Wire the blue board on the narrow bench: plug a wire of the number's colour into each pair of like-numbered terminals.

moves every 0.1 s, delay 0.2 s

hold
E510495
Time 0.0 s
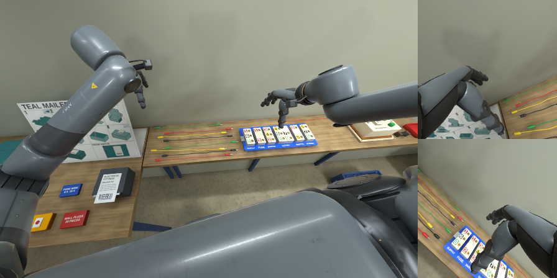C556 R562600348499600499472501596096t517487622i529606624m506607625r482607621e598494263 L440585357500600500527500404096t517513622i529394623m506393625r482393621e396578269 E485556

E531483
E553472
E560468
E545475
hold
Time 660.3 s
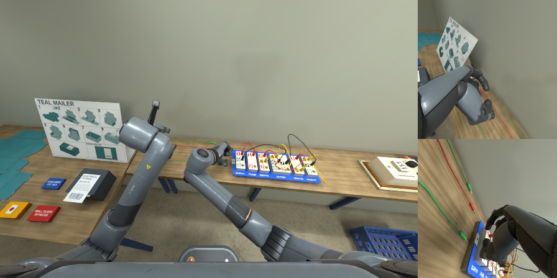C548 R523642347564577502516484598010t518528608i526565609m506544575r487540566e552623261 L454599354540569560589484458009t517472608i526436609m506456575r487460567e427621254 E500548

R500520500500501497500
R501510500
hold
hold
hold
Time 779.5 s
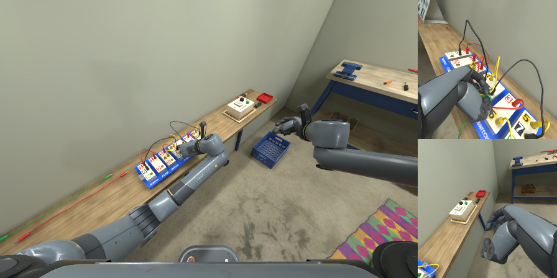C548 R569603360440569540567515573008t517529607i525563609m506544575r487540567e627535253 L473639367486568572591481536000t517464606i524450604m506455564r487458557e452617273 E500548

L498515502i499506500r500499500
L498509502t501492498i500502502m500500502r500500502
L498504502t500499500i500494504m500501507r500501505
L498500502t500504501i501489504m500500508r500501505
L500497499t500505501i501488503m500500506r500501506
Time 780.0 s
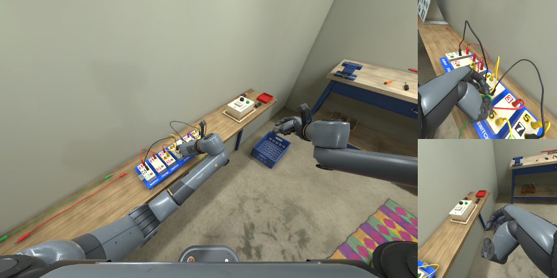C548 R569603360440569540567515573008t517529607i525563609m506544575r487540567e628535253 L473639366486569571591482536000t517464607i524450605m506455565r487458558e453617272 E500548

L501494496t500505502i501492502m500500505r500501505
L502495495t499504501i500497501r500501504
L501498498t500502500
Lt500500499i500501500
Lt500495500i500503500
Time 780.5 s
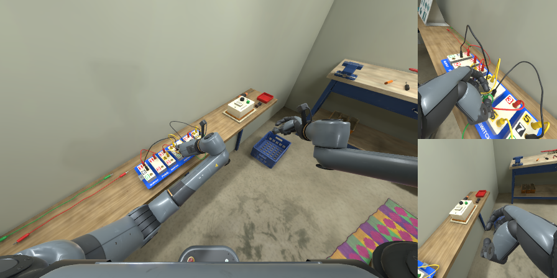C548 R569603359440570540567516573008t517529607i525563609m506544575r487540567e628535252 L473637364485570570591483536006t517470608i525437609m506456575r487460566e453618271 E500548

Li500506499
hold
Lt500497500i499505500
Li500505500
L500501500t500497500i500505500
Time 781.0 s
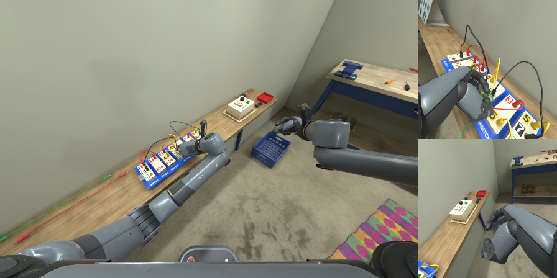C548 R569603359440570540567516573008t517529607i525563609m506544575r487540567e628535252 L473637365485570570591483536000t517466608i525443609m506456575r487460566e453617271 E500548

Lt500496500i500505500
Lt500500499i500501500
Lt501495497i500505497m500500499r500500499
Lt501491495i499509494m500500497r500500497
Lt502487494i499511493
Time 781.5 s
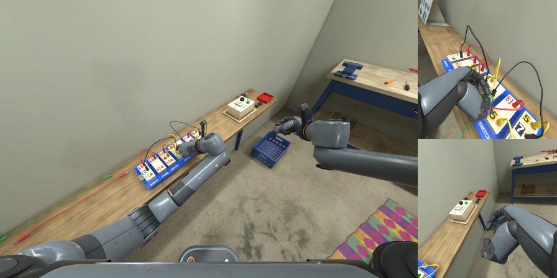C548 R569603359440570540567516573008t517529607i525563609m506544575r487540567e628535252 L473637365485570570591483536000t517464608i524447609m506456575r487460566e453617271 E500548

Lt502488494m500500497r500500497
Lm500500497r500500497
L499503500m500500497r500500497
L499504500m500500497r500500497
L499506500m500500497r500500497
